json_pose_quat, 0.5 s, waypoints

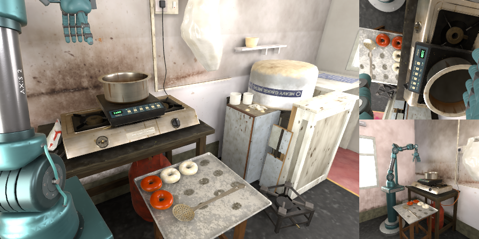R 311 355 1257, 0 0 -100, 0 100 0, 126, tips 0 -76 145, 35 74 147, 12 74 147, -12 74 147, -35 74 147. Camera 50 -498 1305, 59 69 -42, 76 -65 -1
{"arm": {"position": [0.311, 0.355, 1.257], "rotation": [0.000, 0.000, 1.000, 0.000], "gripper": 0.126, "thumb": [0.000, -0.076, 0.145], "index": [0.035, 0.074, 0.147], "middle": [0.012, 0.074, 0.147], "ring": [-0.012, 0.074, 0.147], "little": [-0.035, 0.074, 0.147]}}

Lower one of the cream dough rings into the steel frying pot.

{"arm": {"position": [0.324, 0.337, 1.241], "rotation": [0.001, 0.068, 0.998, 0.000], "gripper": 0.112, "thumb": [0.000, -0.065, 0.145], "index": [0.035, 0.064, 0.147], "middle": [0.012, 0.064, 0.147], "ring": [-0.012, 0.064, 0.147], "little": [-0.035, 0.064, 0.147]}}
